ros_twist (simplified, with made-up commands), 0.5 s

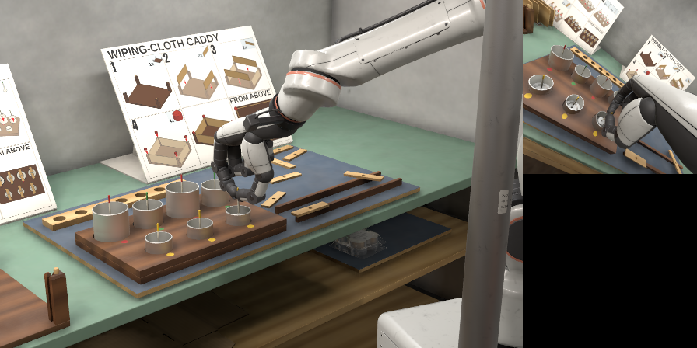R 394 350 874, 10 4 -99, 92 37 11, 0, tips 25 56 154, 27 75 156, 10 64 89, -14 61 80, -31 59 72. Base. Camera -908 773 1413, 89 -32 -34, -34 -94 -1

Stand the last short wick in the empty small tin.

twist: {linear: {x: 0.001, y: 0.000, z: -0.031}, angular: {x: 0.00, y: 0.00, z: 0.00}}
gripper: {position: 0.000}
thumb: {thumb_x: 0.000, thumb_y: 0.000, thumb_z: 0.000}
index: {index_x: 0.000, index_y: 0.000, index_z: 0.000}
middle: {middle_x: 0.000, middle_y: 0.000, middle_z: 0.000}
ring: {ring_x: 0.000, ring_y: 0.000, ring_z: 0.000}
little: {little_x: 0.000, little_y: 0.000, little_z: 0.000}
cmd_vel: {linear: {x: 0.000, y: 0.000}, angular: {z: 0.000}}
